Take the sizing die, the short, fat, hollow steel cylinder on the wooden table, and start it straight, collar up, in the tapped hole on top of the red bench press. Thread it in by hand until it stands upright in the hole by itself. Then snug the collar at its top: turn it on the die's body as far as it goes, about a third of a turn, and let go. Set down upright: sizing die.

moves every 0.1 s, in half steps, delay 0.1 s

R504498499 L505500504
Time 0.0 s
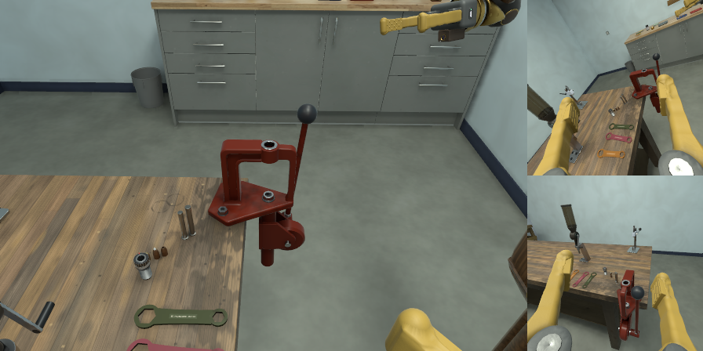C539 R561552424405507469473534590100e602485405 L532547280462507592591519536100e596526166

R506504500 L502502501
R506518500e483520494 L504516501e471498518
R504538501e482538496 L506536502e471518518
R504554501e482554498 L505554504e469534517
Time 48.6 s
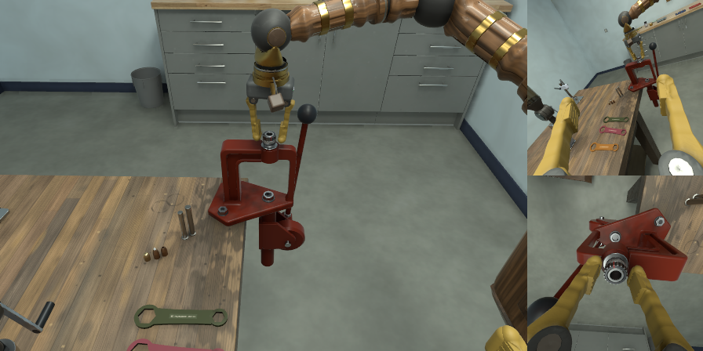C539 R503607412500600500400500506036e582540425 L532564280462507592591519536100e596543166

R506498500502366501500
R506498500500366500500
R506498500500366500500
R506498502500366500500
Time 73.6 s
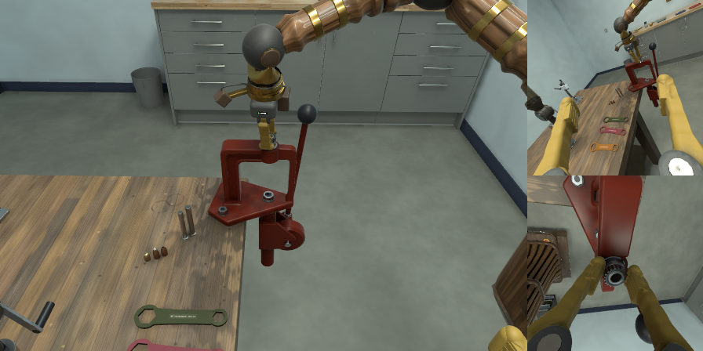C539 R502609413504598522512478597027e575530415 L532564280462507592591519536100e596543167

R499498502501474503500
R502496501501486503510
R504496501502494501508
hold
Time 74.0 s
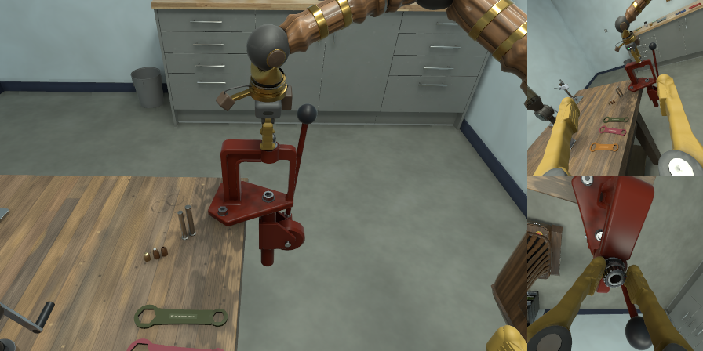C539 R502609413500598522498478598026e577531416 L532564280462507592591519536100e596543167

hold
hold
R504498501
R510498501502494501500
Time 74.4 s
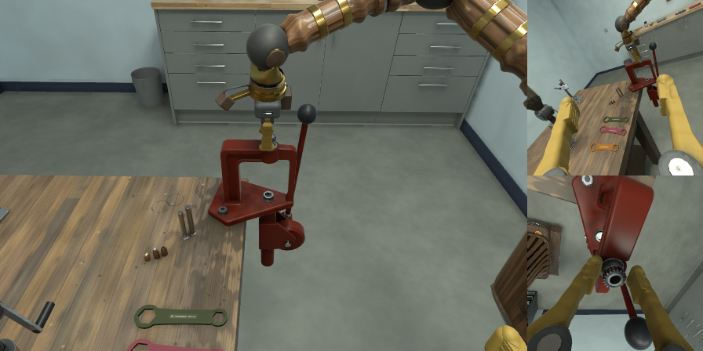C539 R501609412500597522497478597035e577530416 L532564280462507592591519536100e596543166

R516498501500482500500
R520498503500472500500
R516498503500464500500
R509498503500468500500
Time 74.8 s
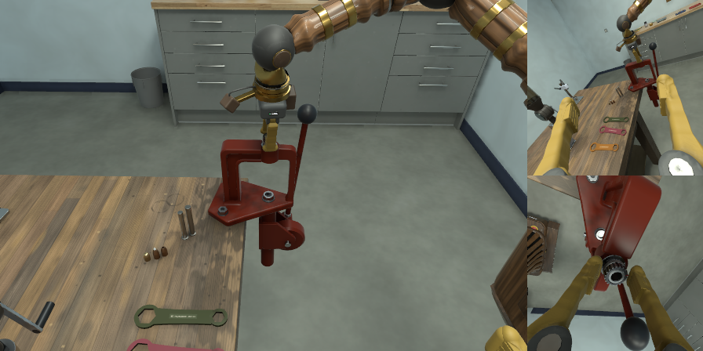C539 R503609413497597522487478597035e579531418 L532564280462507592591519536100e596543166

R508498503500478500500
hold
hold
hold
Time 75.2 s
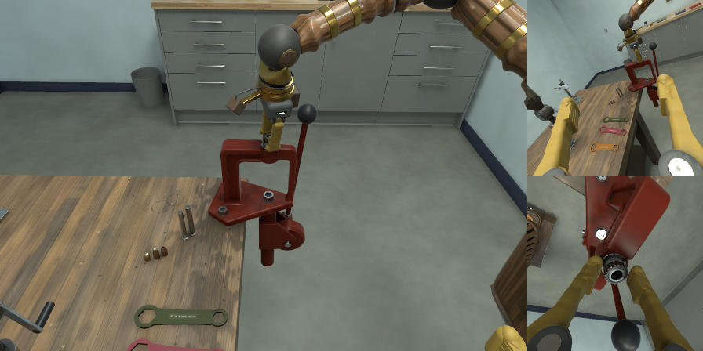C539 R503609413494598521475478594035e581531420 L532564280462507592591519536100e596543166

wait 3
R506498502
hold
hold
R506498502502500501465
hold
R508496503
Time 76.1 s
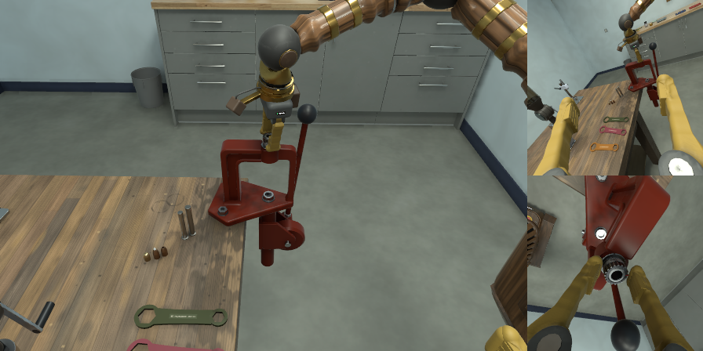C539 R503609413494597522475477594031e581531420 L532564280462507592591519536100e596543166

hold
R501496503
R494496500
R488496498500494500500
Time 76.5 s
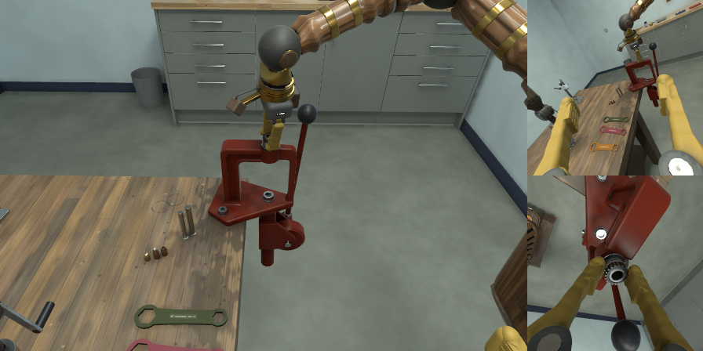C539 R503609413494597522475477594028e581531420 L532564280462507592591519536100e596543166

R486496497499480502500
R487496495501466503500
R487496494501458504500
R489496494501456504500
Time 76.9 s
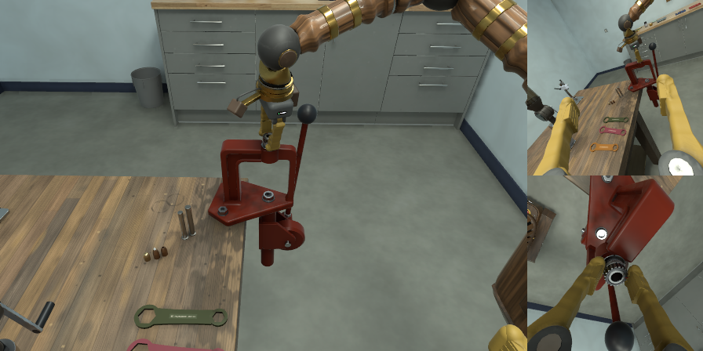C539 R503609413493598521464478591028e580532420 L532564280462507592591519536100e596543166

R492496493501454504500
R494496494501460503500
R499496497
R503496499501488503510
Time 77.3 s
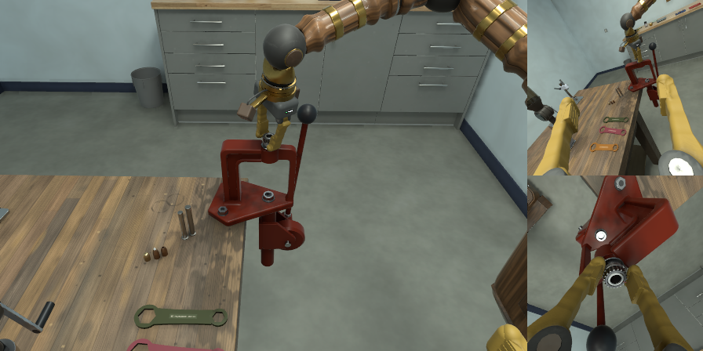C539 R502609412488598518443478579027e583533422 L532564280462507592591519536100e596543167

R502496501501496503507
hold
hold
R511496504500494500500
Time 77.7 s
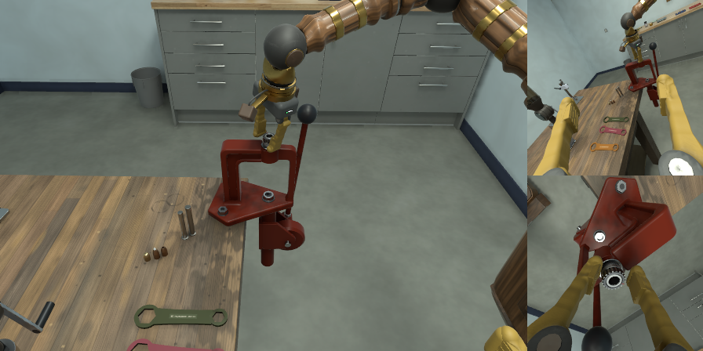C539 R501609412486597518441477577034e584534423 L532564280462507592591519536100e596543166

R515496507500482500500
R518498510500470500500
R516498510500464500500
R511498506500468500500
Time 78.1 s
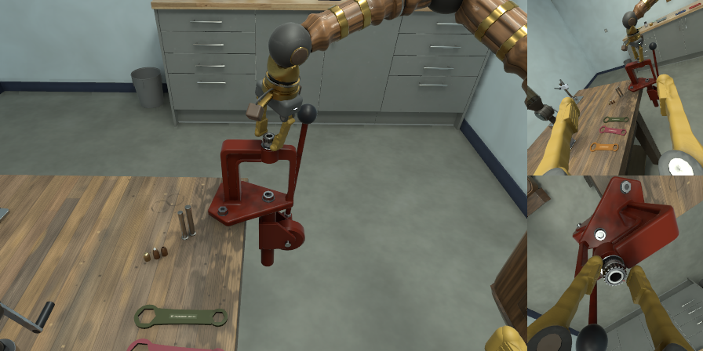C539 R503609413484597516432477570034e586534424 L532564280462507592591519536100e596543166

R506498502500480500500
hold
hold
hold
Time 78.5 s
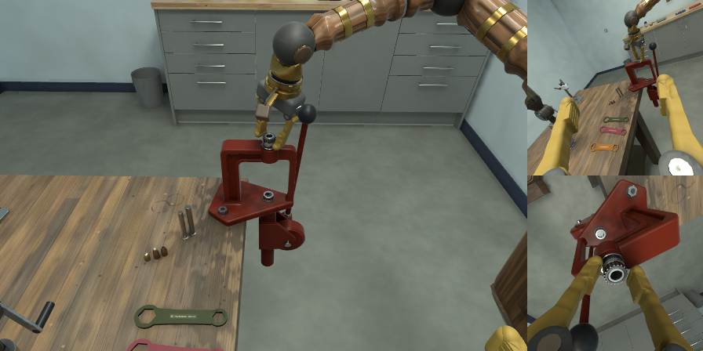C539 R503609413482597514425477562034e588536426 L532564280462507592591519536100e596543166

R508496501500500500466
hold
hold
hold
hold
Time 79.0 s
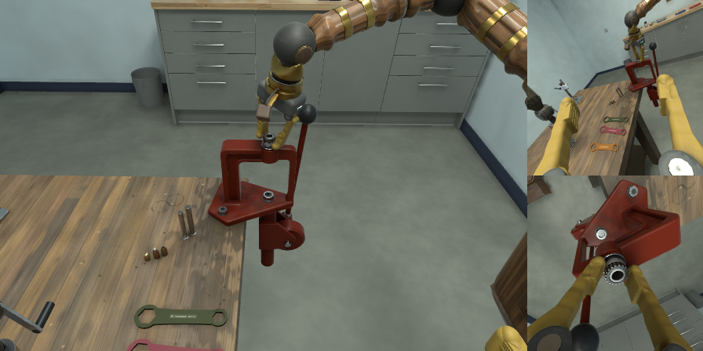C539 R503609413483597514425478562027e588536426 L532564280462507592591519536100e596543166

R501494496
R495494490502498501500
R494494487502486501500
R494494485499472502500
R494496485499460502500
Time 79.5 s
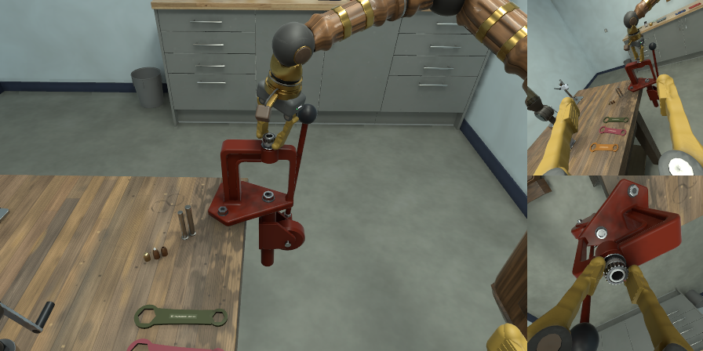C539 R503609413483598514423478561027e587536426 L532564280462507592591519536100e596543166

R497496484499456504500
R499496485499454504500
R501496485499456502500
R503496491499466502500
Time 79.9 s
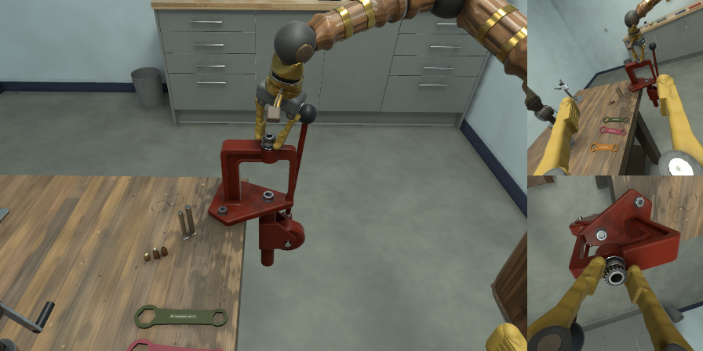C539 R503609412481598510412478541027e589537427 L532564281462507592591519536100e596543167

R504496495499480502510
R505494498499492502507
hold
hold
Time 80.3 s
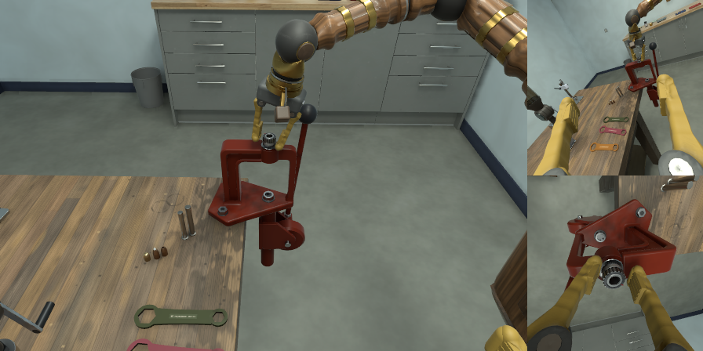C539 R502609411479598507407478528037e590539428 L532564280462507592591519536100e596543166

R509500505500498500500
R508500507500488500500
R510498514500476500500
R510498514500466500500
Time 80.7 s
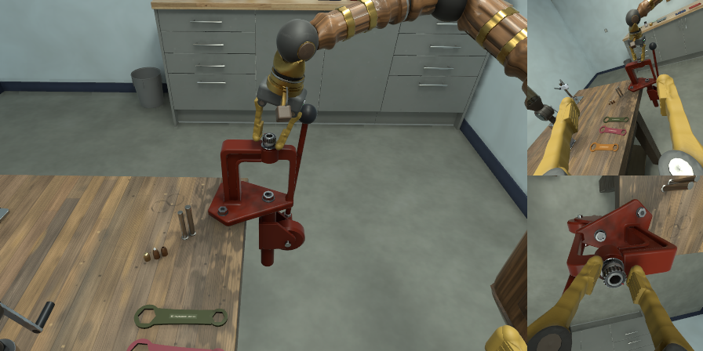C539 R502609411478597506406478526034e590539429 L532564280462507592591519536100e596543166

R509498510500464500500
R507498504500472500500
hold
hold
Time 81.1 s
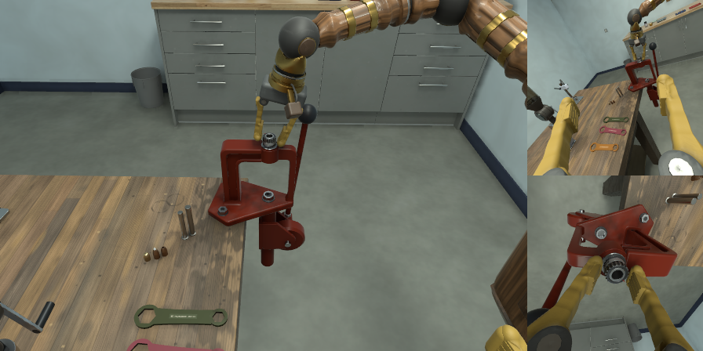C539 R503609413478597502403478508034e592542430 L532564280462507592591519536100e596543166

hold
hold
R506496500500486500500
R506496500500472500500
